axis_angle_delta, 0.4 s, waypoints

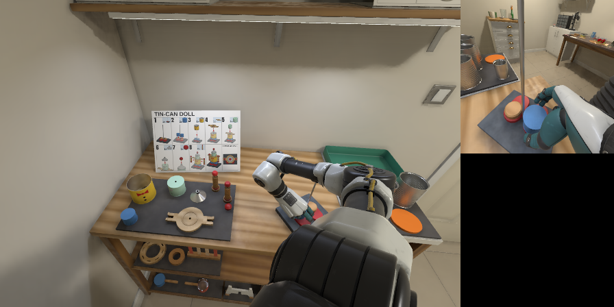R 131 -609 846, -14 -48 -87, -96 27 1, 65, tips 15 7 124, 24 86 126, 6 87 125, -10 40 62, -21 39 56. Base. Head -51 39. Camera 49 -73 1510, 48 -60 -64, -78 -63 1

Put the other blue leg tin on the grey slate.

position: 0.5 1.4 3.6; gripper: 6.6; thumb: 0.0 0.0 0.0; index: 0.0 0.1 0.0; middle: 0.0 0.0 0.0; ring: 0.0 0.0 0.4; little: 0.0 0.0 0.3
base: 0.0 0.0 0.0
